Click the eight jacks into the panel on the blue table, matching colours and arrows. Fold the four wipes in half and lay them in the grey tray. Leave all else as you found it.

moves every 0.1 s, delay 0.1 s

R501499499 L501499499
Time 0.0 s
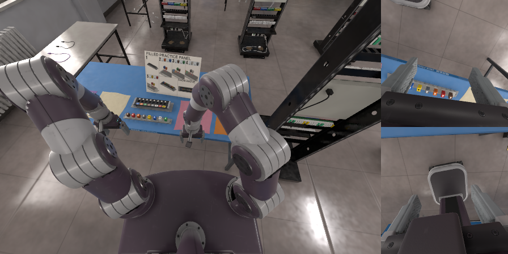C558 R503675337500600500600500499094e519555311 L409659340501600500400501500094e430546304

B502503499
B509509496
B517518493
B525527490
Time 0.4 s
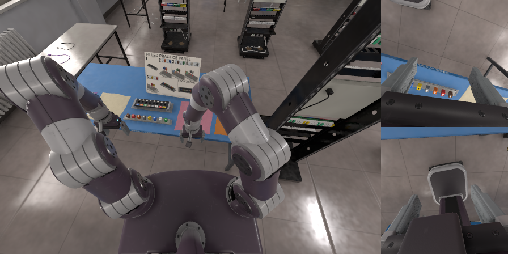C558 R502674338499600501600501499094e518555313 L408659341501600500400501500094e428546306

B532535486
B538540484
B542544483
B543546482
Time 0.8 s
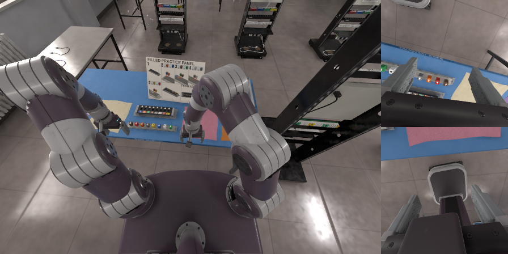C558 R503675338500600500600500499094e519555311 L409659341501600500400501500094e430546304

B543546481
B542544482
B539540484
B534536486
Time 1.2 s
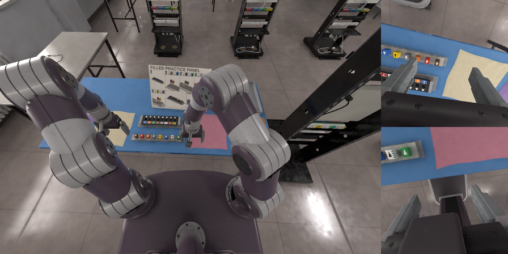C559 R503675337500600500600500499094e520555311 L409660340501600499400501500094e431546303

B527529488
B519521491
B511512495
hold
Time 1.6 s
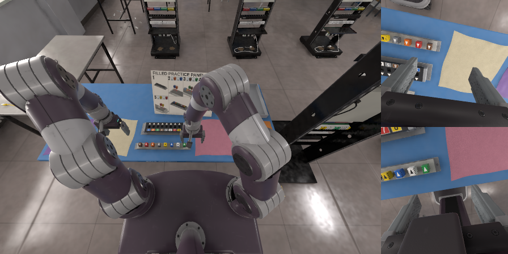C559 R504675336500600500600500499094e521555310 L410660339501600499400501500094e432545302

hold
hold
hold
hold
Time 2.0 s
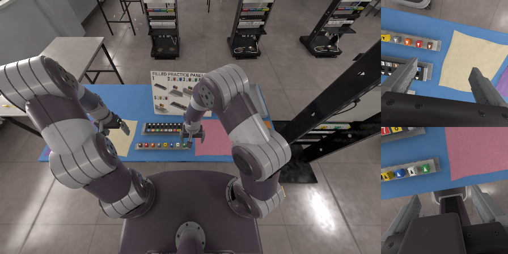C558 R503675338500600500600500499094e519555312 L408659341501600500400501500094e429546304

hold
hold
hold
hold
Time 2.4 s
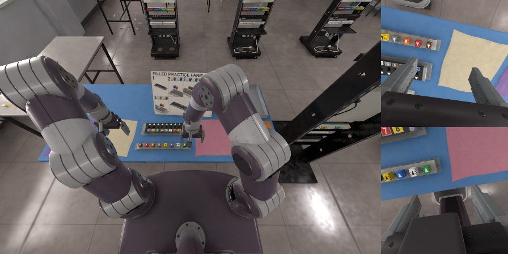C559 R503675337500600500600500499094e519555311 L409659340501600499400501500094e430546304

hold
R509498498 L506502500500496500500
R517496497 L511505500500493500496
R524495496 L515506500500491500500
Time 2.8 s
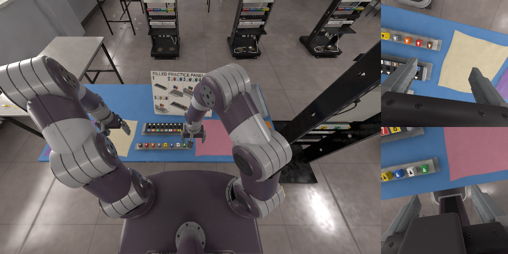C558 R507674337500600500600500499094e522554311 L411661340501600499400501495092e431546305

R528495495 L517507500501489500495
R530494495 L518508500501488500500
R532493495 L519508501500487500496
R535493495 L521510501500486500500
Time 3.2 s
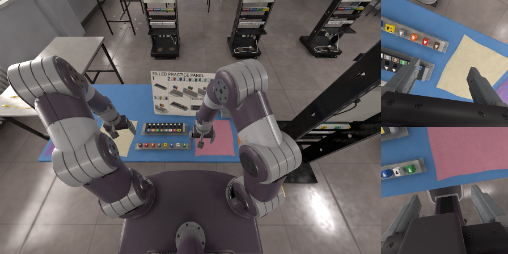C558 R519672335499600501600501499094e530550310 L418665341501600499403501476083e433547307

R538493495 L522511501500485500497
R539492494 L523511501501484500500
R539492493 L525511501501483500496
R539492494 L526512501500483499500
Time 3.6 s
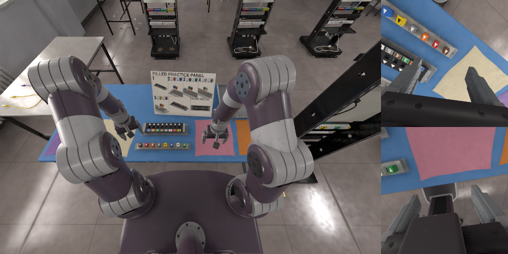C558 R535669333499600501600501499094e540547308 L428670342500600500412500453076e438550311

R538493495 L525513502500482499496
R536493495 L525513502501481500500
R534493494499500499500 L527513501501481500496
R531493495 L527513501501482499500
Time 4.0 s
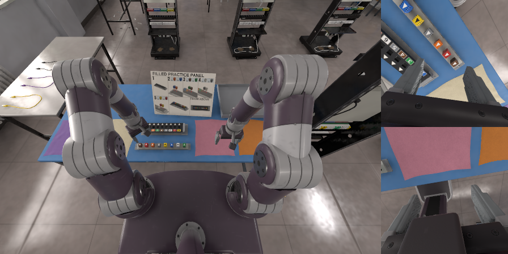C558 R551666331499600500600501500094e550544304 L439676342500600500428500431068e444554316

R528494496 L526513502501482499496
R524495496 L526513502500482500500
R520496497 L526512501500482500496
R512497498 L525512501501482499500
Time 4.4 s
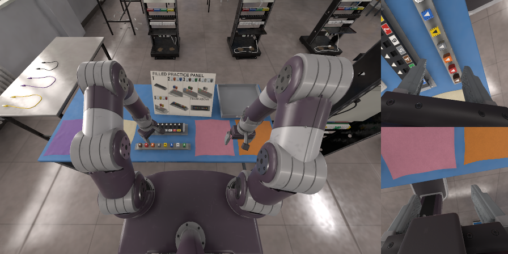C558 R561664329500600500600500499094e556543302 L450682343499600499449499414060e451558321

L524512501501482499497
L523512501500483499500
L522511502500484499497
L520510501501486500500
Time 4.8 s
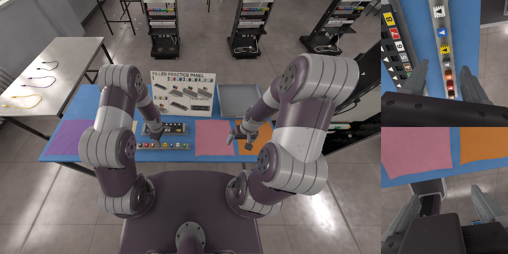C558 R562664329500600500600500499094e556543302 L461688344500600499473499404054e458563324

L519509501501487500500
L518508500500487499500
L516508500500488499496
L513507500500490500500
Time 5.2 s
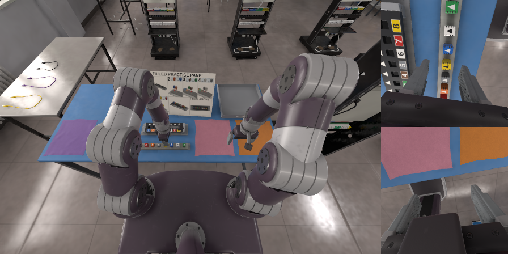C558 R562664329500600500600500499094e556543302 L467691344500600500490500400050e463566326

L511505500500492500500
L507503499
L502501499501499499500
hold
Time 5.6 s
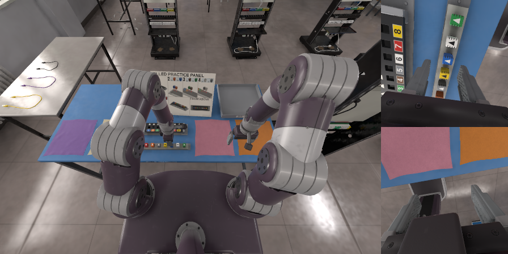C558 R562664329500600500600500499094e556543302 L471694345499600500500500400050e467568326

hold
L500499500500500500500
hold
hold
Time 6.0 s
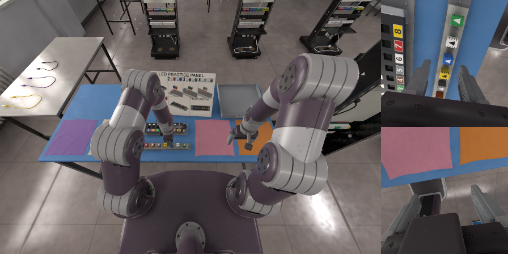C558 R562664329500600500600500499094e556543302 L471694345500600500500500400050e467568326

hold
hold
L499504498500500500497
L500509498500500500493
L500513497
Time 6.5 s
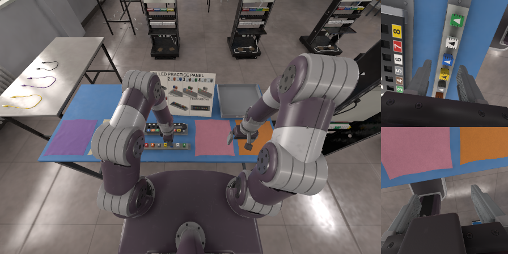C558 R562664329500600500600500499094e556543302 L471696345500600500500500400043e467570327

L499516496500501500496
L499517497
L500516497500500500497
L500514496500500500500
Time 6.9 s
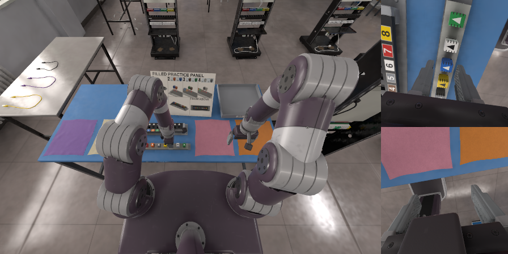C558 R562664329500600500600500499094e556543302 L471703343500600499499499400036e468577330

L500511497
L499506498
hold
hold
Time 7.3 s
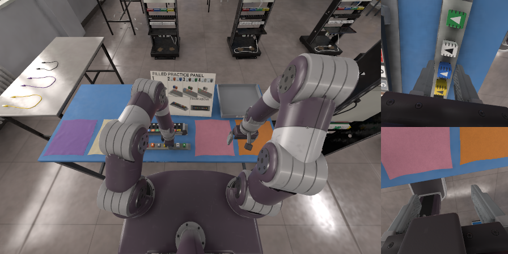C558 R562664329500600500600500499094e556543302 L471707343500600499499499400036e468580331

L500499499501500500464
hold
hold
hold
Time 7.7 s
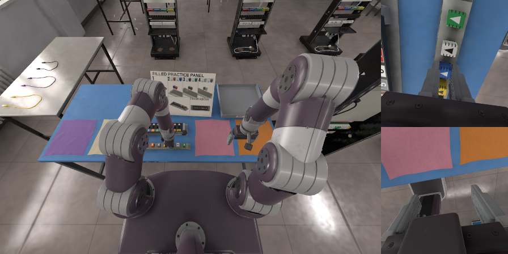C558 R562664329500600500600500499094e556543302 L471707343500600500499500400021e468580331

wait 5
L499499499
hold
hold
L500499499
L500498499
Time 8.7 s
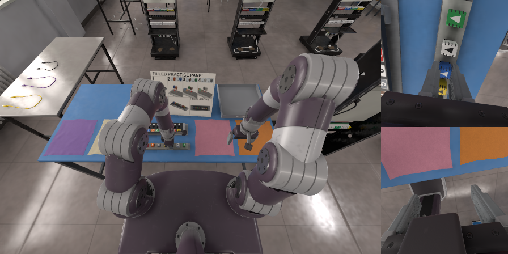C558 R562664329500600500600500499094e556543302 L471706343500600500499500400021e468580331

L500493499
L500487499
L499481499
L498477499
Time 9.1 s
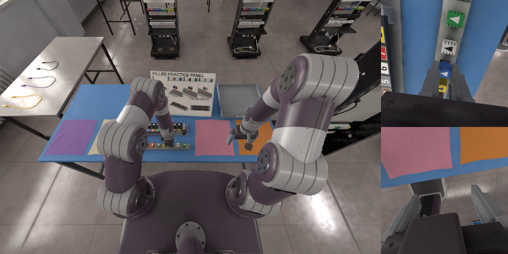C558 R562664329500600500600500499094e556543302 L471703343500600501499501400021e468575329

L494475503
L488475509
L479483515
R499499499 L472492520
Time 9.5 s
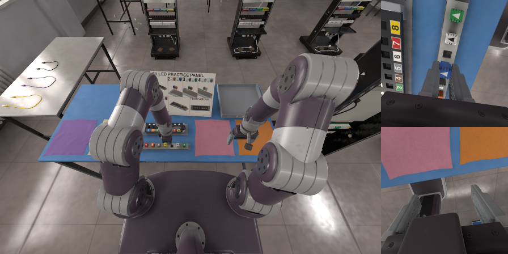C558 R562664329500600500600500499094e556543302 L468692346500600500499500400021e462567326

L469497524
L467499525
L466500525
L467499525500500501500
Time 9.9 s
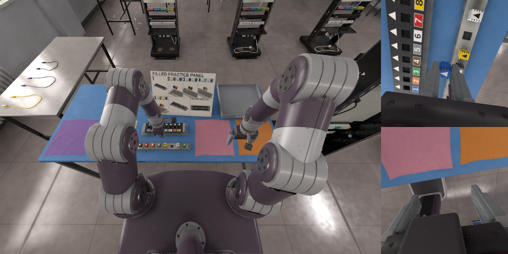C559 R562664329500600500600500499094e556543302 L454691356501600500499500400021e452569330

L468499524
L469499524
L471500522
L474500520
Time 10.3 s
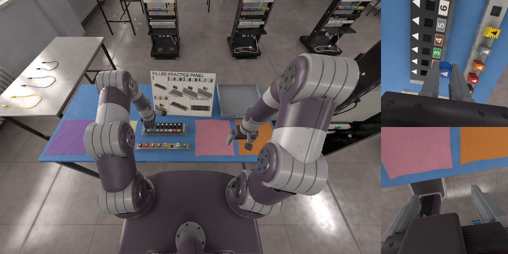C559 R562664329500600500600500499094e556543302 L441691368501600499499499400021e444574332

L478502517
L483506513
L490509508
L496511503
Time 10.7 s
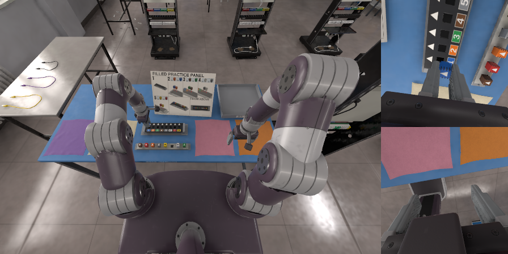C559 R562664329500600500600500499094e556543302 L432694375501600499499499400021e439579335

L499507500
hold
L500499499
hold
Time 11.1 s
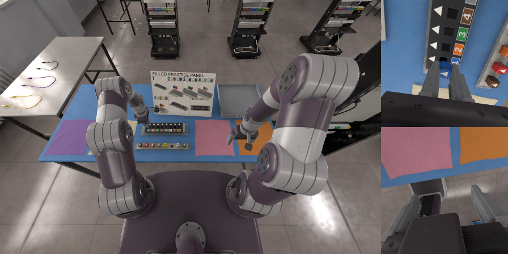C559 R562664329500600500600500499094e556543302 L432696375500600500499500400021e439581335

hold
L501502500
L501505500
L501505501
L501505501
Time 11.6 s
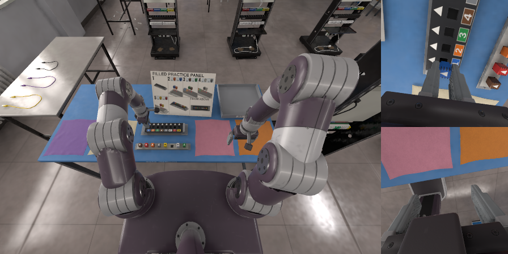C559 R562664329500600500600500499094e556543302 L432698375500600500499500400021e439583336

hold
hold
hold
hold
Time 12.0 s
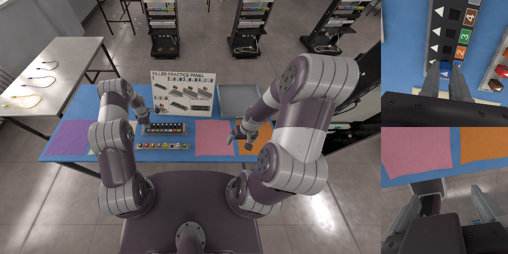C559 R562664329500600500600500499094e556543302 L432699376500600500499500400021e439584336

L501501499
L501502499
L501503499
L500503499
L500505499
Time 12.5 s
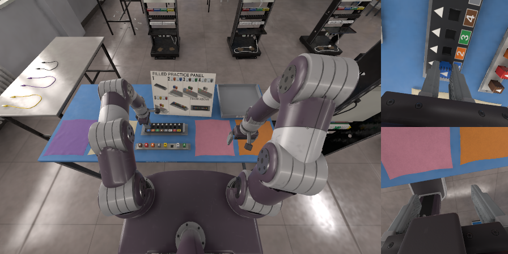C558 R562664329500600500600500499094e556543302 L432700376500600500499500400021e439585337

L500506499
L501505499
L501506499
L501507499
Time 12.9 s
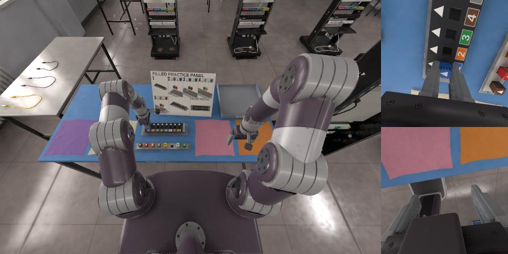C558 R562664329500600500600500499094e556543302 L432702376500600500499500400021e439586337

L501508499
hold
hold
L501507499
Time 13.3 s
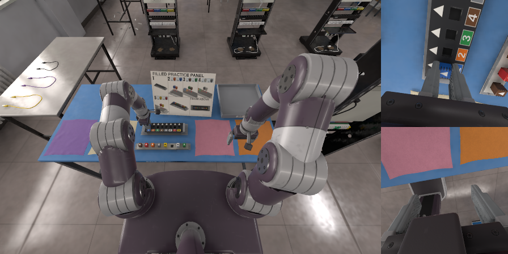C558 R562664329500600500600500499094e556543303 L432702376500600500499500400021e439587338

L501509499
L501511499
L501512499
hold
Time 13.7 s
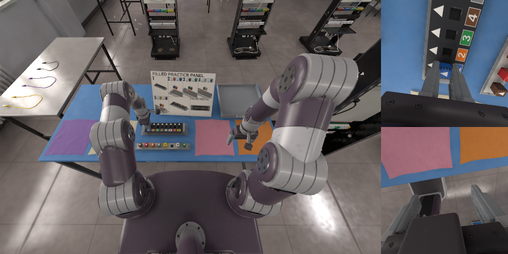C558 R562664330500600500600500499094e556543303 L432703377500600500499500400021e439587339

L501513499
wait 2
L501508499
L501503499
L501500499
L501498499
